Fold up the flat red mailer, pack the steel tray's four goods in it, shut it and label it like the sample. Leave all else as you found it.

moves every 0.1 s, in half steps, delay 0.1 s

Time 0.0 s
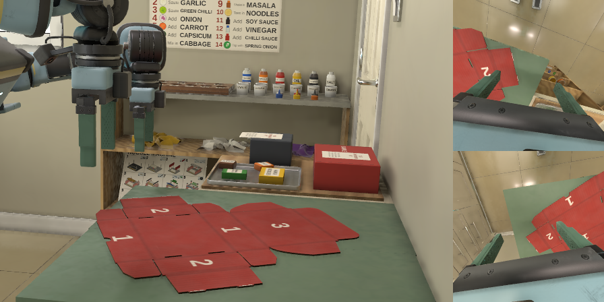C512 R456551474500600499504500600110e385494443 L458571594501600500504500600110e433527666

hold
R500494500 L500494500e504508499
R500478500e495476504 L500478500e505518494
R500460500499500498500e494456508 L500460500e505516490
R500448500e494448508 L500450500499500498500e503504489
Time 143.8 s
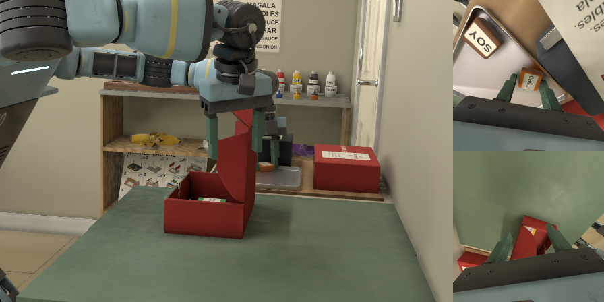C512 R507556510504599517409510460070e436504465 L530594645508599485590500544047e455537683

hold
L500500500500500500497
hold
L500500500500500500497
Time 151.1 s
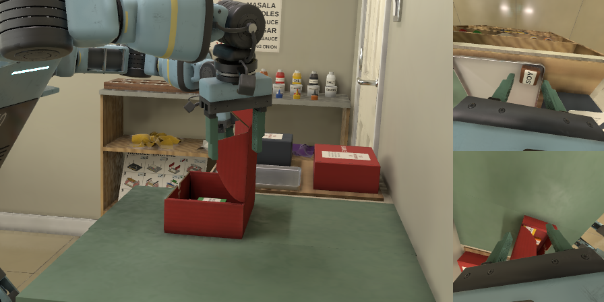C512 R507556510504599517409510460070e436504465 L506590650517598496527500596057e438532701

hold
hold
L500500500500500500497
hold
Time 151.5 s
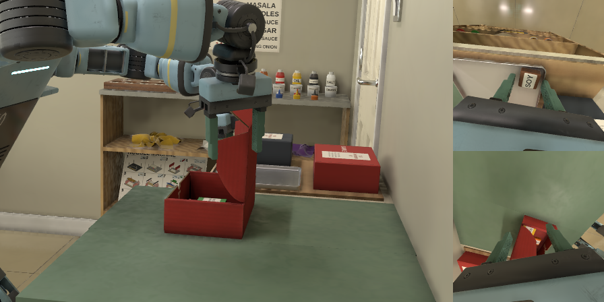C512 R507556510504599517409510460070e436504465 L506592650517598496527500596054e439533701

L500500500500500500497
hold
L500500500500500500497
hold
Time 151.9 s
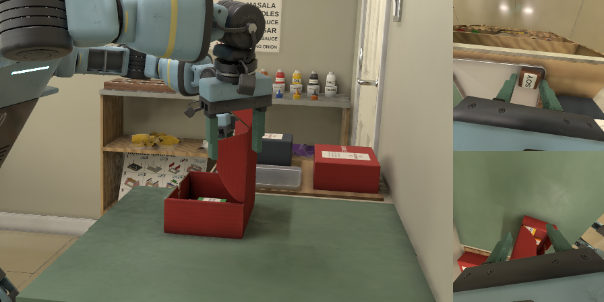C512 R507556510504599517409510460070e436504465 L506592650517598496527500596048e439533701

L500500500500500500497
hold
L500500500500500500497
hold
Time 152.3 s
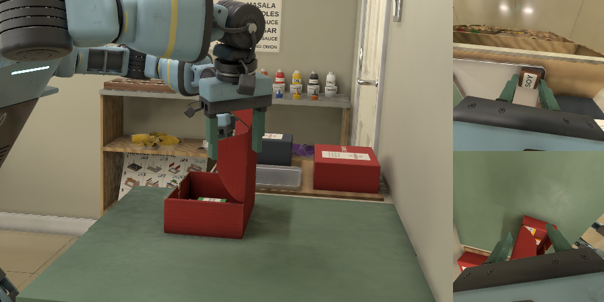C512 R507556510504599517409510460070e436504465 L506592650517598496527500596042e439533701

L500500500500500500497
hold
L500500500500500500497
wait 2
L500472492
L496446478500498500500
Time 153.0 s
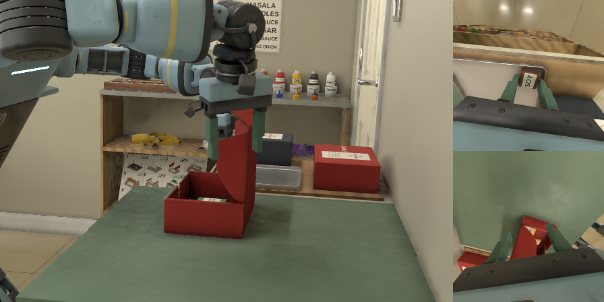C512 R507556510504599517409510460070e436504465 L506592650517599496526500596039e439533701

L488432453500496500500
L480438429500494500500
L477460404500494500500e544484459
L474484393500492500500e551490449
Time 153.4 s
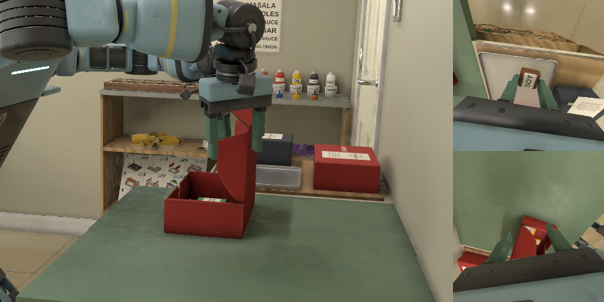C512 R507556510504599517409510460070e436504465 L504578638517598496523500597039e442530698

L472496387500490500500e555498439
L469496386500490500500e555500433
L471496383498492501500e554500425
L471498385498492501500e552500417
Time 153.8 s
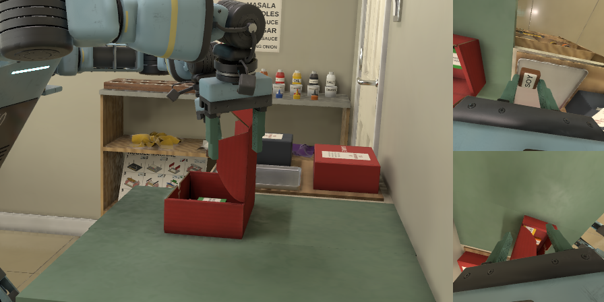C512 R507556510504599517409510460070e436504466 L498577613518598497517500599039e454529686

L473496385500494500500e549498412
L477496384500496500500e545498401
L479498383e539500396
L482502384e532500392
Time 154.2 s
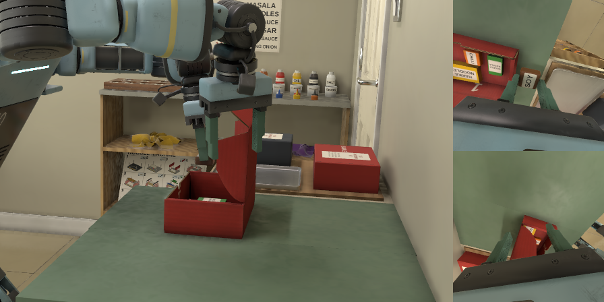C512 R507556510504599517409510460070e436504466 L493576588517598498513500599039e465529667

L483500384e524500392
L485498383e516496388
L483500384e508498389
L483502384e500498389
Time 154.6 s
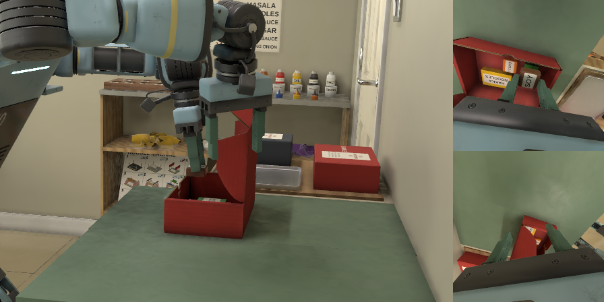C512 R507556510504599517409510460070e436504466 L490576563517598498513500599039e470528643

L488508391e492502392
L492520406e487508403
L505542436e488520433
L516564462e490532461
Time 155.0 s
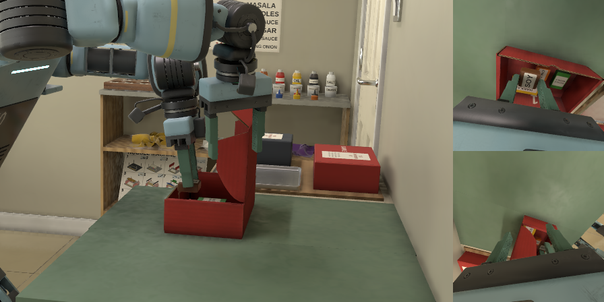C512 R507556510504599517409510460070e436504466 L488579541517599498513500599039e469529620

L516566485
L511558495
L506542498
L502528499
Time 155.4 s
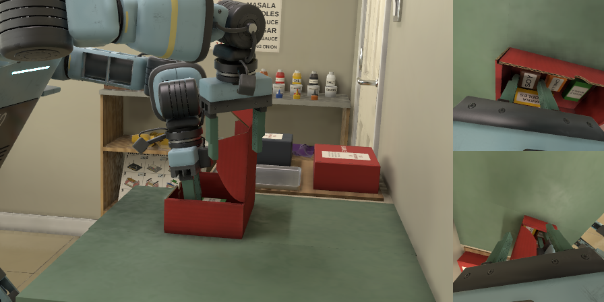C512 R507556510504599517409510460070e436504466 L491593538517598498513500599039e468536615

L500514500
hold
hold
L500500500
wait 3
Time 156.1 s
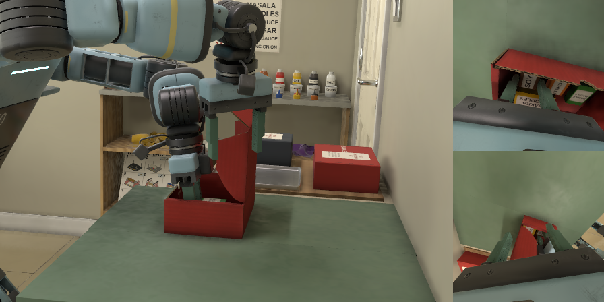C512 R507556510504599517409510460070e436504465 L491594538518598498513500599039e467537615

L500500500500500500512
hold
hold
hold
L498492501
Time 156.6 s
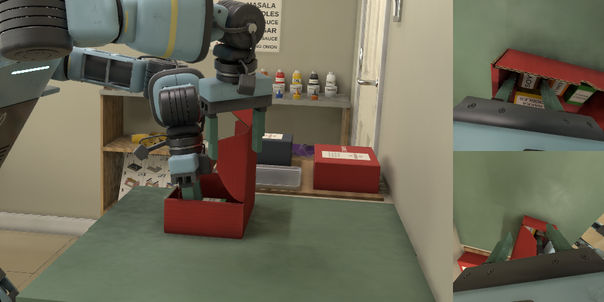C512 R507556510504599517409510460070e436504465 L491594538518598498513500599051e467537615

L494470502
L492444507
L484420515
L485416534500510500505
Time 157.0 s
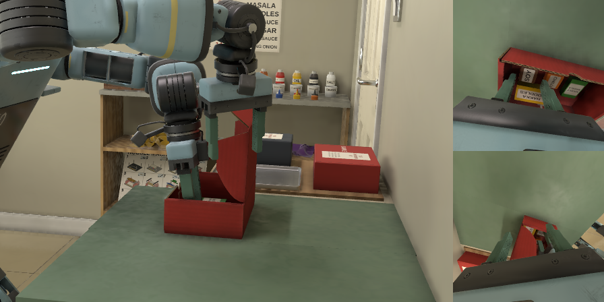C512 R507556510504599517409510460070e436504465 L489586539518598498513500599051e468535616

L496436564502528499500e515462569
L509458591504544499509
L516472606503554497500
L517480610503558497505
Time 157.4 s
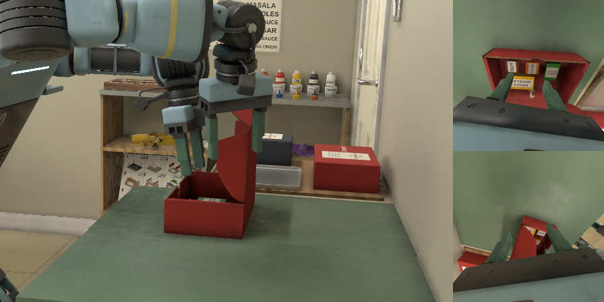C512 R507556510504599517409510460070e436504465 L489573554518598495536498593061e471527629

L519482611503560497500e490490618
L521480609503560497504
L521478602503560497500
L524480585503562497500
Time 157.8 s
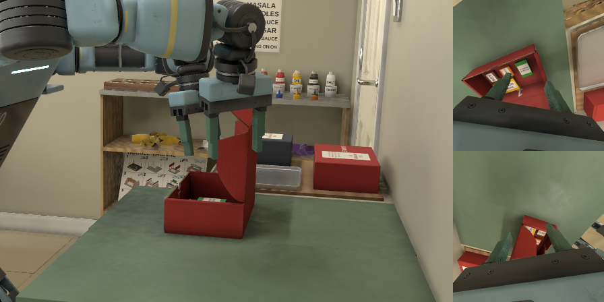C512 R507556510504599517409511460070e436504465 L493569577517598489572495569070e468526655

L531480555505564496500
L540480530506566498500
L545480511504568499500
L547480504503568497500e503488491
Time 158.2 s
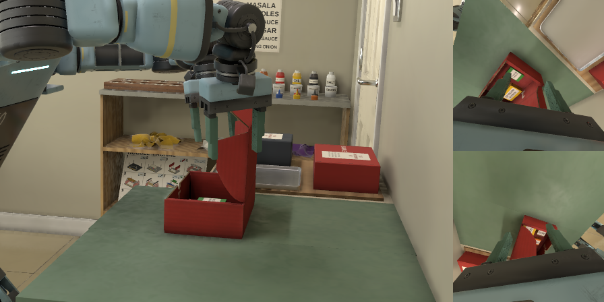C512 R507556510504599517409510460070e436504465 L500564588512598485596492528070e465525667

L547480503503568497500
L546480501503568497500
L546480501501568498500
L547480503503568497500
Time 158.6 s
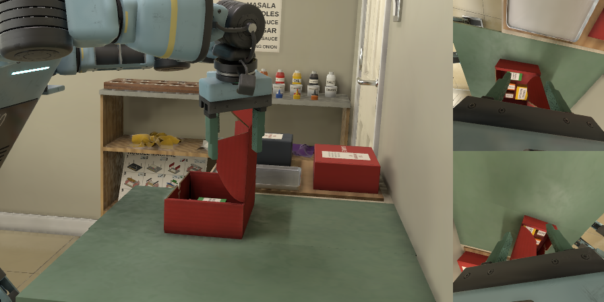C512 R507556510504599517409510460070e436504465 L511560589504598482596491472070e467523661

L547478503503568495500
L538482501501558496500
L521492502501532498500
hold
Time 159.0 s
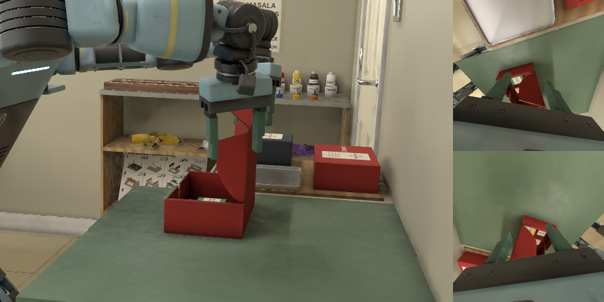C512 R507556510504599517409510460070e436504465 L518556589499598482578489439070e468522655

hold
hold
R508500539 L496500466500502500500e502492479
R514500575502500499487 L493500435500504500488e506492452
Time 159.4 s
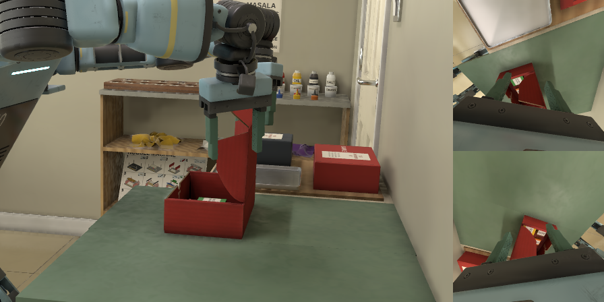C512 R507556510504599517409510461070e436504465 L518556589500598483577489438070e469521654

R514500579 L491500430e505492448
R507502558499500498475 L493502448499502498474
R502502535499500496500 L491500471499502496500
R496502514500500492500 L491502492498500492500
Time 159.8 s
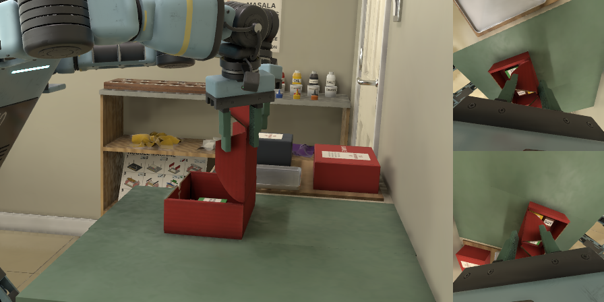C512 R509556525505598517409511460042e441503474 L517556576500598483576489435042e470520644

R484508503498500480500 L484510503496500480500
R471516502494500466500 L472518504494500466500
R465520502494500458500 L464522507494500458500
R464522505494500454500e455482449 L464522507492500454500
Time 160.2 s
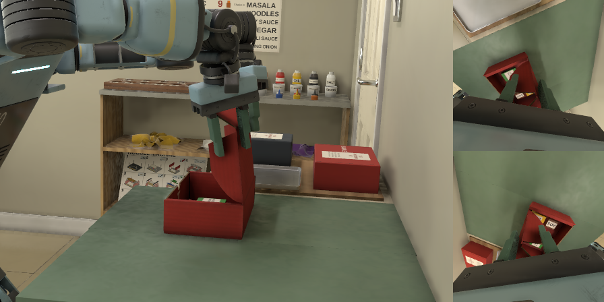C512 R505559526523596514412527460042e437502468 L513559576518596480572473436042e469522652

R466526504493500456500 L468524505492500454500
R468528505493500456500 L468528504492500454500
R470530505492500454500 L470528503492500454500
R472532504492500454500 L472530504492502454500e487526531
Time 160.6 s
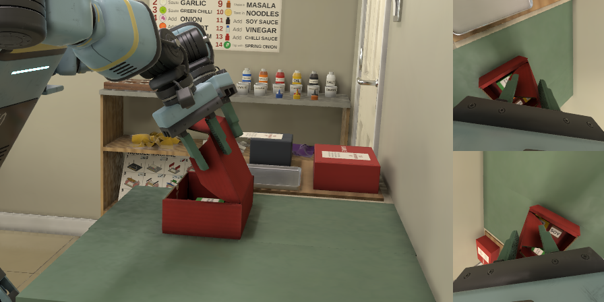C512 R498564527554584509426553458042e429499459 L506564577550583476558447438042e465526665

R475530506492500454500 L476530503492502454500e489532524
R478530504493500456497 L478528503491500457500e491540517
R482526503494498460496 L480526504493500462500
R486520502496500466500 L486518502495500468500
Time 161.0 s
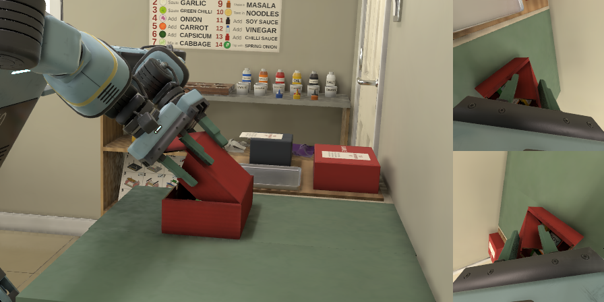C512 R493570528578562506447572455038e429506456 L500570578573562471538428442042e463533670

R492512502498500480503 L492508500496500480500
L498502499
R502500499
hold
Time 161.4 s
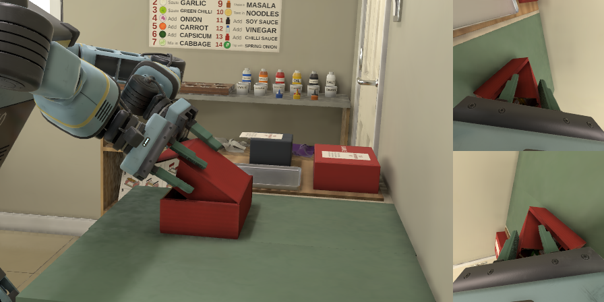C512 R491572528585552506456577454041e431513456 L499572578580552470529423443042e462538671

hold
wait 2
R489498478499500502510
R478496456499500504500
R476490441504502507500e441486449
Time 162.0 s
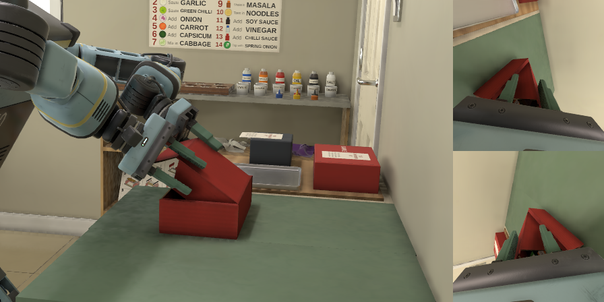C512 R490572525584553506455576454051e430513454 L499572578580552470529423443042e462538671

R481480439508506512500
R480456460513514523500
R472434490519520534500
R470428518523524541496
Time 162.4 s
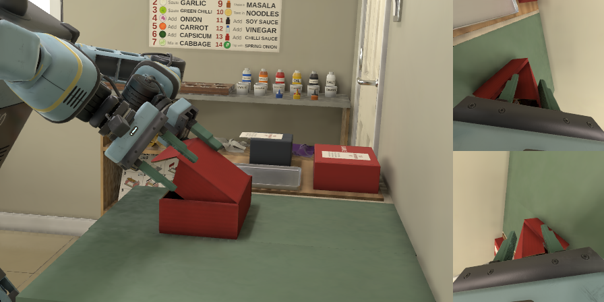C512 R485565515577563504442573463051e417508445 L499572578580552470529423443042e462538671

R474434537524530543500
R481450562519536542500
R492472590515540542500
R498492605510538539500
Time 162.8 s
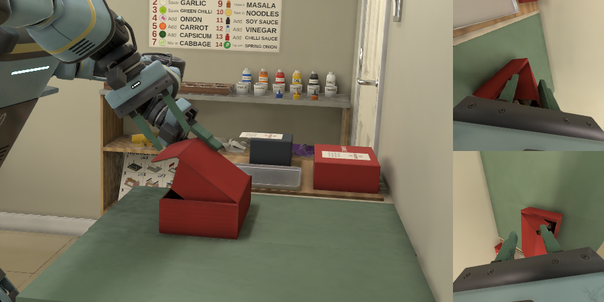C512 R480553525555583501417555490047e419494452 L499572578580552470529423443042e462538671

R504506601507532531500
R507516586505524524500
R511528570504514513500e545506574
R510530553504506507500e530506551
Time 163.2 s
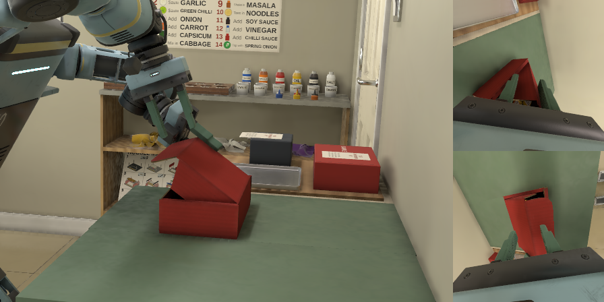C512 R481555545535593495407536511047e435490475 L499572578580552470529423443042e462538671

R506518525e514504525
Re504504505
hold
hold
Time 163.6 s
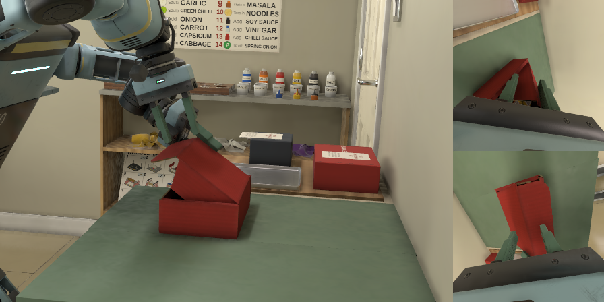C512 R482558550534594496407534513047e439491482 L499572578580552470529423443042e462538671

hold
R500510500
R498522499
R498528499
R498526499 L499500504502500499511
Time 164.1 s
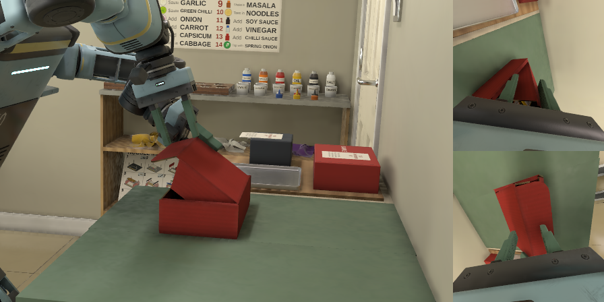C512 R482561550534594496407534513047e440493481 L499572578580552470529423443042e462538671

R498526499498500499500 L493498525502498501500
R498524499 L491496547502498506505
R498516501 L507496558498496515500
R500506500 L528498552493494525485
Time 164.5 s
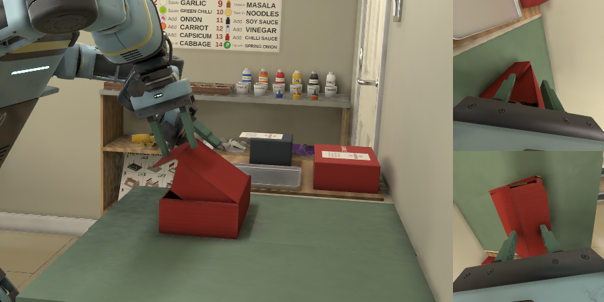C512 R481566550534594495407535513047e441495482 L498571585578555471532425443047e458536679

L550500533489490541500
L560500511486486557487e504464499
L563500495484480563500e520468471
L561504488486478563490e529480451
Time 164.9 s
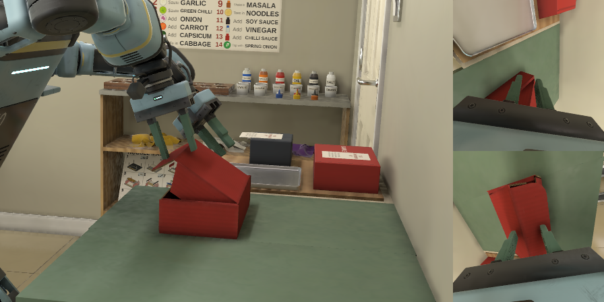C512 R481566550534594495407535513048e441495482 L507571591563572472556433451021e457532682

L559514482490476562500
L558520476493472559495
L550524470497472553500
L543522470497476547500
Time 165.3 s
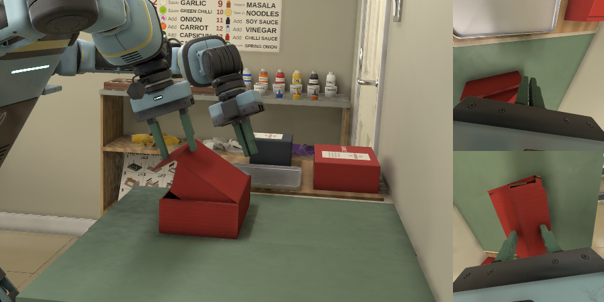C512 R481566550534594495407535513047e441495482 L520574587530591472587462470002e464530668

L533524463500480540495
L515534441501484531500
L498540417501490523500
L484546405503496516500
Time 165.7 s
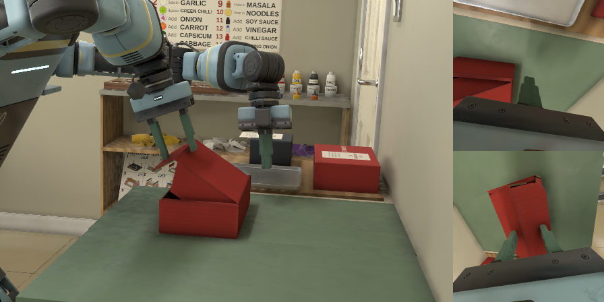C512 R481566550534594495407535513048e441495482 L526579578505596474598490484000e470532647

L477546404501498510500e499514406
L476540413
L481532431501500502500
L481530439
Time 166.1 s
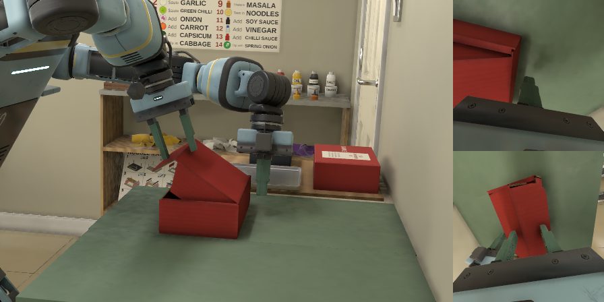C512 R481566550534594495407535513048e441495482 L522588558497597474599499486000e470535627

R500502500 L482528453
L482524476
L486518496
L493510504
